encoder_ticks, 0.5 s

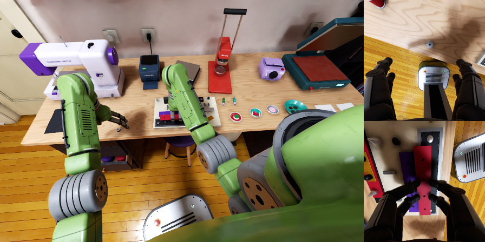R joints -4 -11 77 45 123 144 -34, 517 -167 56, 1 0 -100, -94 33 -1, 15, tips 18 -15 146, 18 16 147, -18 16 147, -18 -18 147. L joints -6 -5 86 29 123 144 -141, 534 146 94, 0 0 -100, 0 -100 0, 126, tips 18 74 147, 18 -74 147, -18 -74 147, -18 74 147. Torso joints 601. Camera 98 -26 675, 51 -21 -84, -37 -93 0
2001,1925,2927,2565,3443,3690,1664,15,18,-15,146,18,16,147,-18,16,147,-18,-18,147,1975,1996,3030,2380,3445,3689,447,126,18,74,147,18,-74,147,-18,-74,147,-18,74,147,601

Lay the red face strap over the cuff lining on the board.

1997,1884,2939,2589,3442,3694,1665,1,18,-8,144,18,4,142,-18,4,142,-18,-4,142,1975,1996,3030,2381,3446,3688,447,126,18,74,147,18,-74,147,-18,-74,147,-18,74,147,601
